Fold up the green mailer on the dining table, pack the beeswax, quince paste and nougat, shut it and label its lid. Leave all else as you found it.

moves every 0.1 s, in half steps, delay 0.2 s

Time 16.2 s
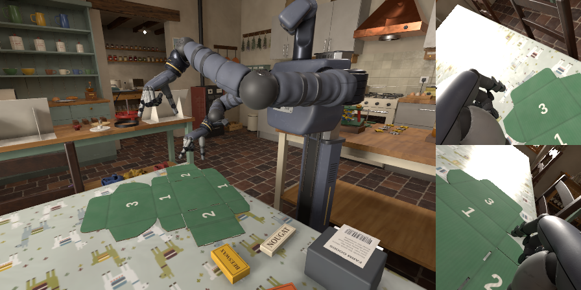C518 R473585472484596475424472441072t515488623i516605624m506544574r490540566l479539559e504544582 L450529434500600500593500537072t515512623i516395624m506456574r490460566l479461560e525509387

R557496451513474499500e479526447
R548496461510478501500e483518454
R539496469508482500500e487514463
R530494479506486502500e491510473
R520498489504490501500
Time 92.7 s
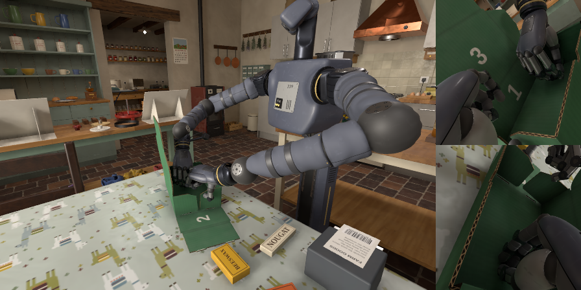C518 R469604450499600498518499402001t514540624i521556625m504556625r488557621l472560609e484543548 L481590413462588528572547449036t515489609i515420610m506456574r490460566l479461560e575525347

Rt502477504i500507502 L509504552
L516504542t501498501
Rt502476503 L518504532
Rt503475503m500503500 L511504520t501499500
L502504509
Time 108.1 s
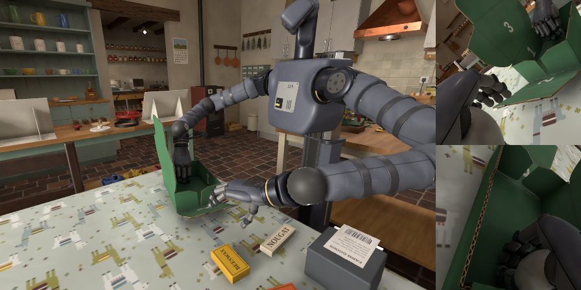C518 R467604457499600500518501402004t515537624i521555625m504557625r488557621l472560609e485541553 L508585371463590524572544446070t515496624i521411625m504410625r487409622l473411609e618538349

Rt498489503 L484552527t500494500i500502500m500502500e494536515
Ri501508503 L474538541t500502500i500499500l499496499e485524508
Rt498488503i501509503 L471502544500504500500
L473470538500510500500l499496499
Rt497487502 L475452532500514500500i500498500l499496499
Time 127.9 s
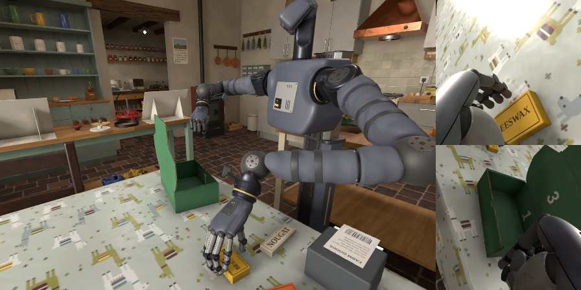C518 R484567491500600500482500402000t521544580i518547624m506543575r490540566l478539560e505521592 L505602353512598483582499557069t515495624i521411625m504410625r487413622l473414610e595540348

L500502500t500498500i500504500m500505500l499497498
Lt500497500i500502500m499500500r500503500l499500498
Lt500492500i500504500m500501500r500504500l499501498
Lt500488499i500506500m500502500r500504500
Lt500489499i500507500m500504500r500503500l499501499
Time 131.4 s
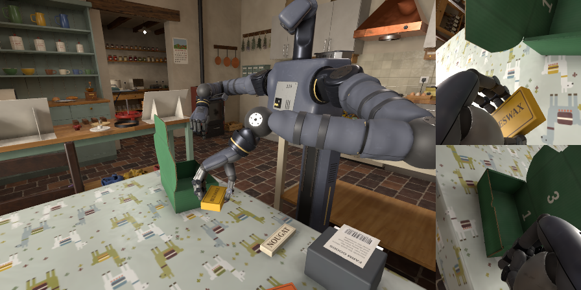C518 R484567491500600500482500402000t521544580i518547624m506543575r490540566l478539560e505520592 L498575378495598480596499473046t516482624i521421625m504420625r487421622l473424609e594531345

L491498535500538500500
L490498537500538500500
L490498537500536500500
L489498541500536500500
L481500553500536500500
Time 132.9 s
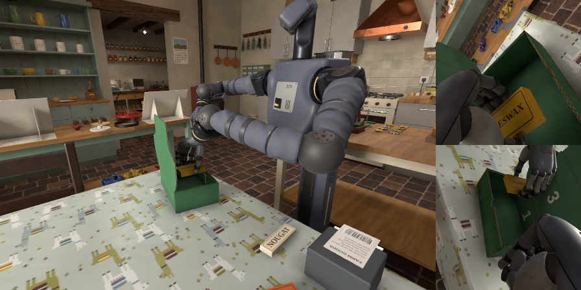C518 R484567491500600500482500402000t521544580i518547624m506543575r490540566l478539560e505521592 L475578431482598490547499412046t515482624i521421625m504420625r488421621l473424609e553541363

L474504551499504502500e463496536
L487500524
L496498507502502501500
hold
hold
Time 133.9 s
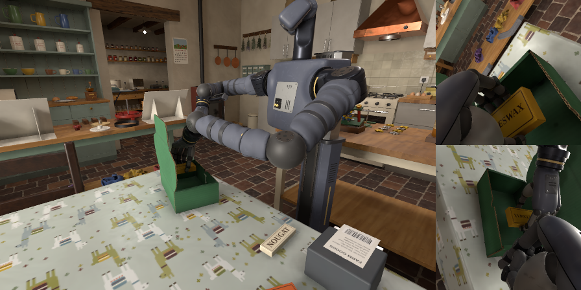C518 R484567491500600500482500402000t521544580i518547624m506543575r490540566l478539560e505521592 L466588448482598491542500409046t515482624i521421625m504420625r488421621l473424609e541545377

L500536500
L500516500
L500510500
hold
hold
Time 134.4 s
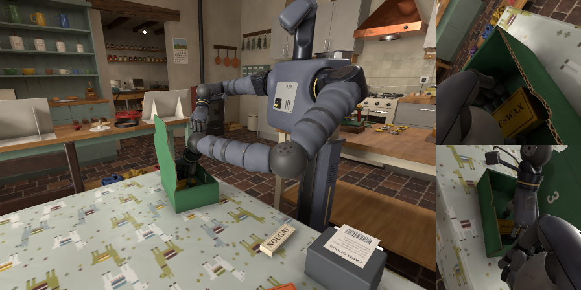C518 R484567491500600500482500402000t521544580i518547624m506543575r490540566l478539560e505521592 L466603448482598491542500409046t516481624i521421625m504420625r488420621l473424609e544552379

hold
Lt500495500i500503500m500501500r500501500
Lt500499500i500499500m500500501r500500501
Lt500501500i500498500m500498500r500498500l500498500
Lt500502500i500497500m500497500r500497500l500497500
Lt500504500i500496500m500496499r500496499l500495500
L500500500t500507500i500494500m500496500r500496500l500491500
L500494500498500499500i500494500m500499500r500498500
L500480500i500494500
L500452500i500500501
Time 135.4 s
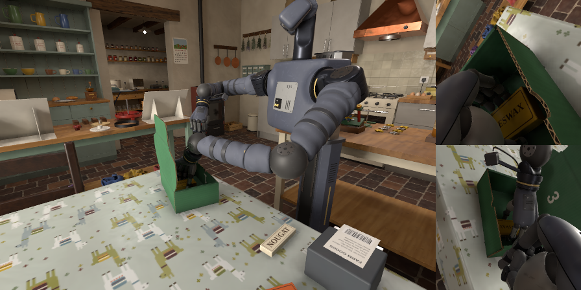C518 R484567491500600500482500402000t521544580i518547624m506543575r490540566l478539560e505521592 L466603448481598491542500409054t516486624i521418625m504416625r488416621l473418609e544552379

L501426498i500502500
L500410500i500503500e486456484
L500410500
L500422500t499500500
L506440493t499503500i500498500m500497500r500498500l500498500
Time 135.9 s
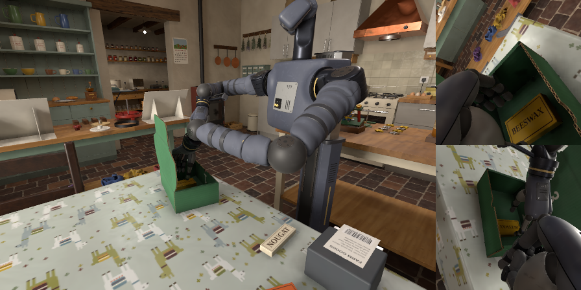C518 R484567491500600500482500402000t521544580i518547624m506543575r490540566l478539560e505521592 L466589448481598491542499409059t516490624i521416625m504416626r488415621l473413609e542546377

L521464460
L541486424500502500500t500504500i500496500m500496500r500496500l500497500
L551496402t500503500i500496500m500497500r500496500l500497500
L554496401t500503500m500497500r500496500
L551496404501502498500t500504500i500496500m500496500r500496500l500497499
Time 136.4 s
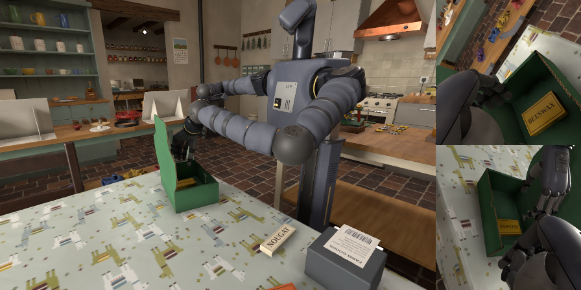C518 R483567491500600500482500402000t521544580i518547624m506543575r490540566l478539560e505521592 L470576440481598491541499409064t515493624i521414625m504413626r488413622l473411609e545540369

L550496406r500497500e579482445
L551496404500502500500t500505500i500496500m500495500r500496500l499494498
L551496402500504500500i500497500
L551496402t500504500i500496500m500496500r500496500l500497499
L551498402501504498500t500503500i500497500m500497500r500497500l500497499
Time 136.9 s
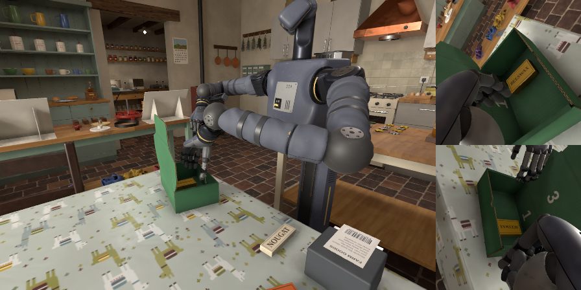C518 R483567491500600500482500402000t521544580i518547624m506543575r490540566l478539560e505521592 L484575414481598491540500408075t515498624i521408625m504408626r488408622l472407608e567537353

L551500404
L551500404498504499500
L550502402498506499500
L550502402501506498500
L549502403500506500500e554474492
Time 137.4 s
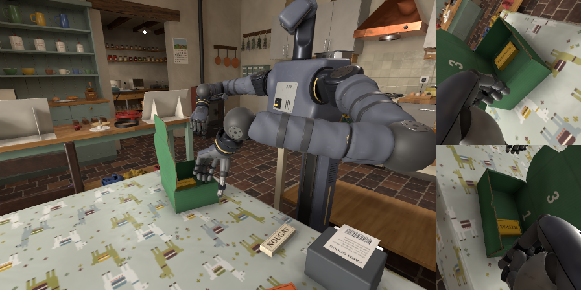C518 R484567491500600500482500402000t521544580i518547624m506543575r490540566l478539560e505521592 L498574388480598492537500407084t515503624i521404625m504404626r488403622l472403606e588532346

L549504403498506499500e552470493
L550502402498506499500
L551502402501506498500
L551504404501506498500
L549504403500506500500
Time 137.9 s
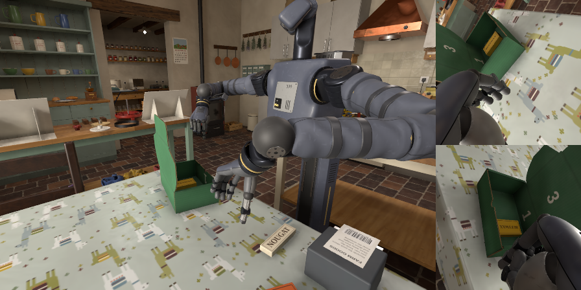C518 R484567491500600500482500402000t521544580i518547624m506543575r490540566l478539560e505521592 L510575361480598493531499405084t515503624i521404625m504404626r488403622l472403606e602526343

L550506402498506499500
L548512405
L540536420498504499500
L531558440500504500500
L517564467
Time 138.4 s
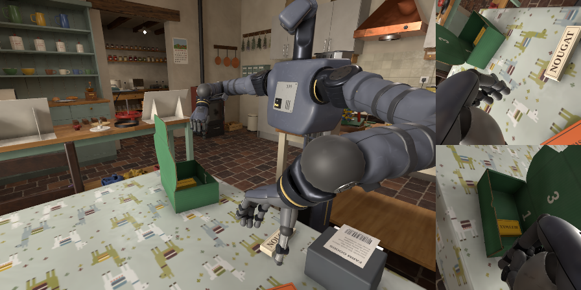C518 R484567491500600500482500402000t521544580i518547624m506543575r490540566l478539560e505521592 L524576335480598494526500404084t515503624i521404625m504404626r488403622l472403606e608524343

L505552489
L500530500
hold
hold
hold
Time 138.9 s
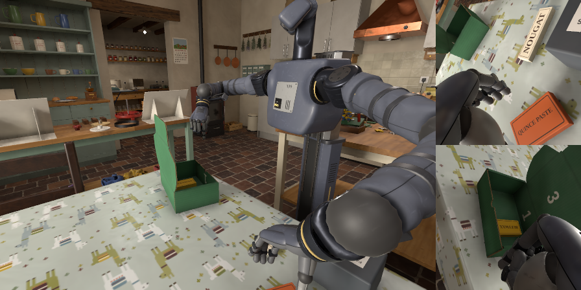C518 R484567491500600500482500402000t521544580i518547624m506543575r490540566l478539560e505521592 L528589327480598495525500403084t515503624i521404625m504404626r488403622l472403606e605528344

L500530500500498500500r500502500l500501500
L499560502500496500500t500495501i500503501m500501500r500505500l500503501e491512502
L501566502500496500500t500497500i500503500m500503500r500503500e493518504
L500550500t500496500i500504500m500509500r500505500l500504501e491518504
L500536500t500497500m500505500r500505500l499502501
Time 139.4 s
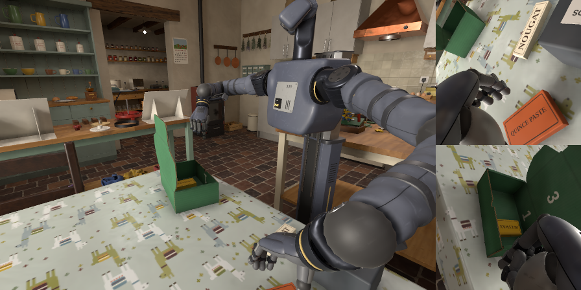C518 R484567491500600500482500402000t521544580i518547624m506543575r490540566l478539560e505521592 L528596327480598495526500403083t515502624i521404626m504404626r488405622l473407608e604530344

L500520500t500496500i500504500m500505500r500505500
L500510500t500496500i500504500m500503500r500504500
Li500504500r500502500
Lt500500499i500499500m500500499
Lt500496500i500503500m500501500r500504500l500504500
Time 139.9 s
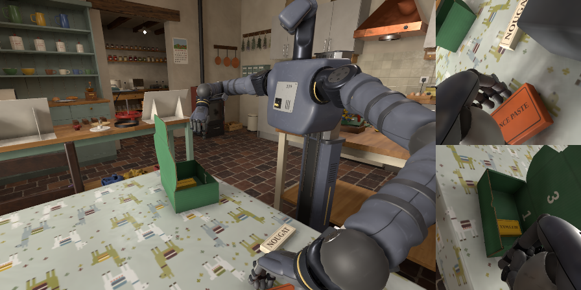C518 R484567491500600500482500402000t521544580i518547624m506543575r490540566l478539560e505520592 L528604327480598494527500404070t515496625i521410625m504411626r488412622l472411609e603533345

Lt500491500i500506500m500503500
Lt501488500i500508500m500505500r500504500l500504500
Lt501489499i500508500m500505499r500504500l500503499
Lt500491499i500508500m500506499r500505500l500504500
Lt500491499i500508500m500506500r500502500l500505500
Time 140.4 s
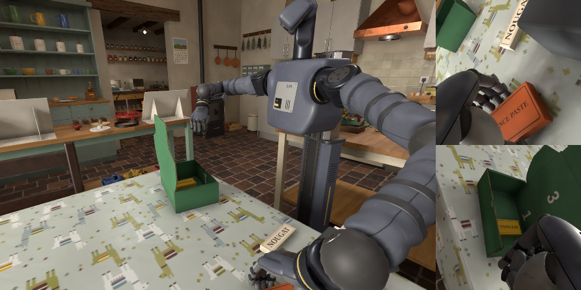C518 R484567491500600500482500402000t521544580i518547624m506543575r490540566l478539560e505521592 L528604327480598494527500404057t515487624i521414625m504416625r488417622l473416610e603533345

Lt499491499i500508500m500507500l500504500
Lr500502500
Lt499490499i500507500l500502500
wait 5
L501460498
L500416500
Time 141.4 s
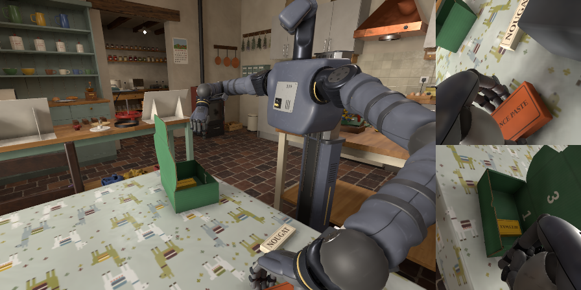C518 R484567491500600500482500402000t521544580i518547624m506543575r490540566l478539560e505521592 L528604327480598495527500404053t516486624i521418626m503418626r487418622l473423609e603533345

L496392505
L493396517
L481414540500498500500
L467438561501496498500
L458466580501494498500t498489498
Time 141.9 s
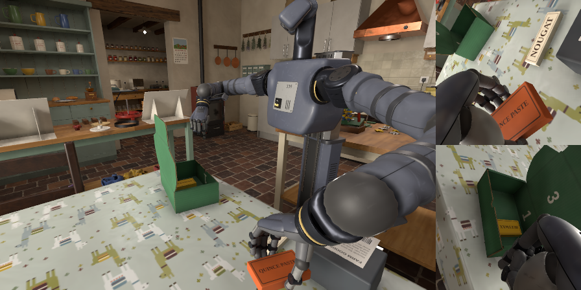C518 R484567491500600500482500402000t521544580i518547624m506543575r490540566l478539560e505521592 L527582330480598494527500404053t516486624i521418626m504419626r487419622l473423609e607526344

L453484589500494500500e494496498
L453496595499494502500
L452496595
L452498593502496501500
L453498591502494501500
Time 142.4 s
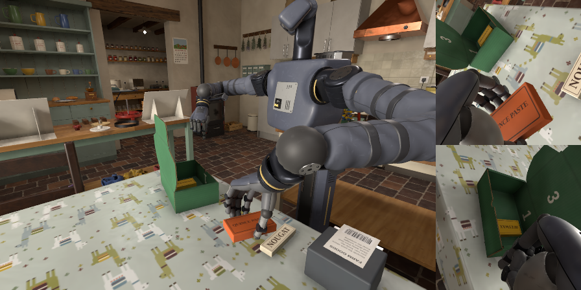C518 R484567491500600500482500402000t521544580i518547624m506543575r490540566l478539560e505521592 L515576352481598492532499405053t514486624i521419626m504419626r487419622l473423609e607524343

L452498593502494501500
L454496593500494500500t500489499i500505499
L454496593500494500500
L452498593e442514507
L452500593501496502500e437516512
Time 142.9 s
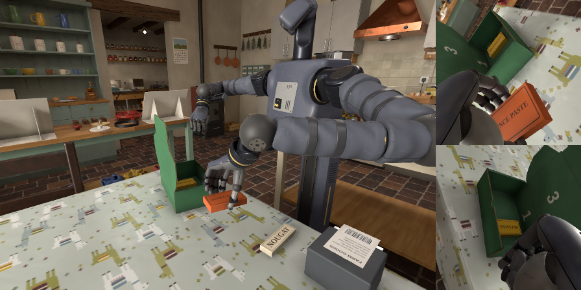C518 R484567491500600500482500402000t521544580i518547624m506543575r490540566l478539560e505521592 L503575377482598491537499407053t514487624i521419625m504419626r487419622l473423609e596529344

L452500593499496502500e433522517
L452502593500496500500e428524522
L451504590500496500500e425520525
L451508590e425522531
L451510590t501488499e424520537
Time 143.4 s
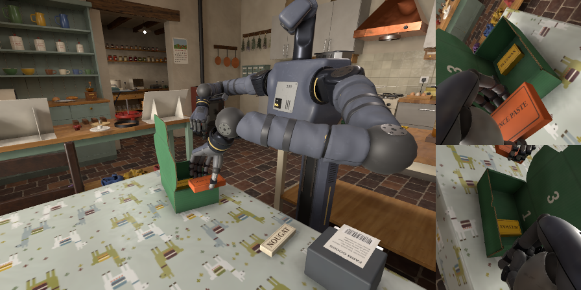C518 R484567491500600500482500402000t521544580i518547624m506543575r490540566l478539560e505521592 L490576402482598491540499408053t515487624i521419625m504419626r487419622l473423609e579535348

L451512590e424518542
L452512586501498502500e428516545
L461508568
L473504547
L487502524
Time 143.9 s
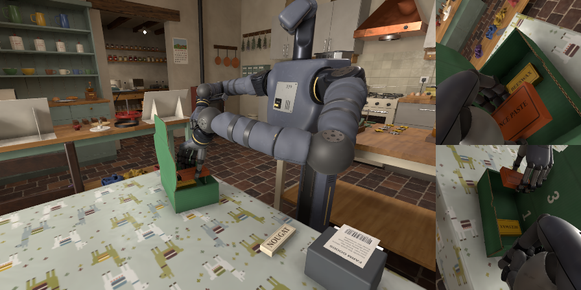C518 R484567491500600500482500402000t521544580i518547624m506543575r490540566l478539560e505521592 L477579425482598491542499409053t515486624i521418625m504419626r487419622l473423609e558540359

L498500508500500500500
hold
hold
L501540498
L501580498
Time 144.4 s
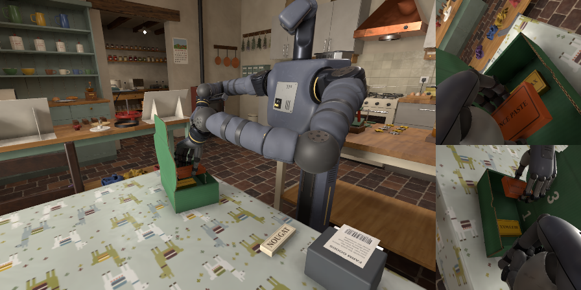C518 R484567491500600500482500402000t521544580i518547624m506543575r490540566l478539560e505521592 L475580430481598491542499409053t515486624i521418625m504419626r487419622l473423609e553541363

L501600498
L500592500
L502566501
L502536501
L500516500
